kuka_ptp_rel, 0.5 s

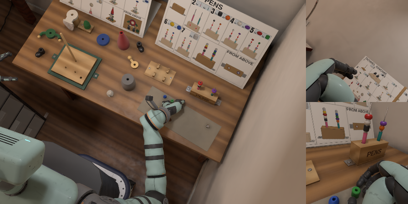R joints 20 24 -23 98 12 -81 128, 551 -229 2, 49 31 -81, 54 -84 0, 13, tips 14 22 90, 14 57 91, 6 37 63. L joints -35 32 13 137 53 -3 72, 350 329 209, 72 -69 -1, -69 -72 -9, 81, tips 13 10 103, 18 -89 104, 3 -89 105. Torso joints 247. Base. Camera 141 -353 1368, 26 13 -96, 44 -90 -1

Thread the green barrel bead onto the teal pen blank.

R: GRIP(3.3)
R: SET_thumb({thumb_x 1.1, thumb_y 3.6, thumb_z 0.0})
R: SET_index({index_x 0.9, index_y -8.9, index_z -0.3})
